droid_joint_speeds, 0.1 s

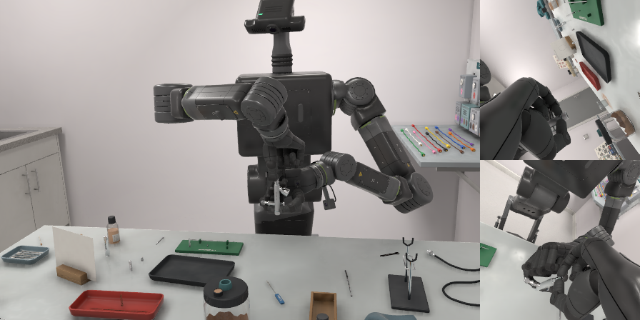R joints 97 13 -91 61 134 -105 -102, 438 -35 218, -4 0 -100, -92 39 4, 0, tips 17 35 106, 19 54 108, 7 44 68, -10 41 60, -22 41 55. L joints 27 25 -45 122 37 -39 -77, 446 -44 151, 91 -33 -24, 34 94 0, 0, tips 18 -35 106, 19 -55 108, 7 -45 63, -10 -43 56, -22 -42 51. Torso joints 369. Base. Camera 1378 -68 502, -97 -5 -24, -4 100 -4

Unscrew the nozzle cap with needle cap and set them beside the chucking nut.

[0.21, -0.40, -0.46, -0.31, 0.02, -0.50, -1.26, 1.00, 0.000, 0.000, 0.000, 0.000, 0.000, 0.000, 0.000, 0.000, 0.000, 0.000, 0.000, 0.000, 0.000, 0.000, 0.000, -0.01, 0.00, -0.01, -0.01, 0.00, 0.02, -0.01, 1.00, 0.000, 0.000, 0.000, 0.000, 0.000, 0.000, 0.000, 0.000, 0.000, 0.000, 0.000, 0.000, 0.000, 0.000, 0.000, 0.007, 0.000, 0.000, 0.00]
